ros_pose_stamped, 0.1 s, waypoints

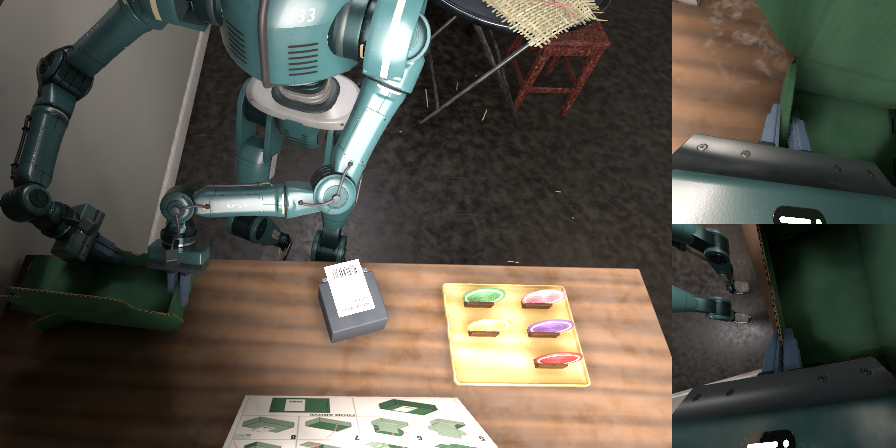R 473 -249 45, -9 45 -89, 98 21 0, 3. L 519 -76 41, 63 12 -77, 19 -98 1, 11. Base. Camera 755 301 939, -50 -12 -86, -30 95 5
right_pose: {position: {x: 0.4726, y: -0.2494, z: 0.0454}, orientation: {x: -0.612, y: -0.756, z: -0.149, w: 0.180}}
right_gripper: {position: 0.0027}
left_pose: {position: {x: 0.5185, y: -0.0761, z: 0.0410}, orientation: {x: -0.935, y: -0.089, z: -0.341, w: 0.030}}
left_gripper: {position: 0.0112}
base: {forward: 0.0000, left: 0.0000, turn_left: 0.000}

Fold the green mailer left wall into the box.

right_pose: {position: {x: 0.4709, y: -0.2521, z: 0.0392}, orientation: {x: -0.615, y: -0.754, z: -0.145, w: 0.181}}
right_gripper: {position: 0.0004}
left_pose: {position: {x: 0.5190, y: -0.0701, z: 0.0420}, orientation: {x: -0.936, y: -0.090, z: -0.339, w: 0.035}}
left_gripper: {position: 0.0087}
base: {forward: -0.0003, left: 0.0001, turn_left: 0.000}
